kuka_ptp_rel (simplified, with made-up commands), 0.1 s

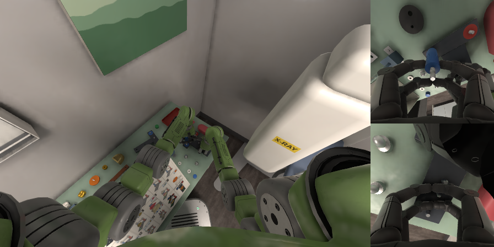R joints 1 -18 47 52 34 -88 43, 473 -170 816, 13 14 -98, 94 -34 8, 0, tips 18 -7 130, 18 7 130, -18 8 128, -18 -5 126. L joints -30 24 31 28 151 105 -83, 505 -72 883, -11 -1 -99, 18 -98 -1, 19, tips 18 17 131, 18 -18 131, -18 -6 125, -18 9 126. Torso joints 848. Base. Head -7 56. Camera 104 -11 1683, 56 -7 -83, -12 -99 0

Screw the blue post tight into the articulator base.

R: PTP_REL {A1 -0.02, A2 -0.04, A3 0.16, A4 -0.17, A5 -0.03, A6 0.07, A7 -0.01}
R: SET_thumb({thumb_x 0.0, thumb_y 2.4, thumb_z -1.3})
R: SET_index({index_x 0.0, index_y -3.3, index_z -2.0})
R: SET_middle({middle_x 0.0, middle_y -3.3, middle_z -2.4})
R: SET_ring({ring_x 0.0, ring_y 2.6, ring_z -1.3})
L: PTP_REL {A1 -0.16, A2 0.20, A3 0.78, A4 -1.62, A5 -0.81, A6 -0.32, A7 -11.47}
L: GRIP(4.1)
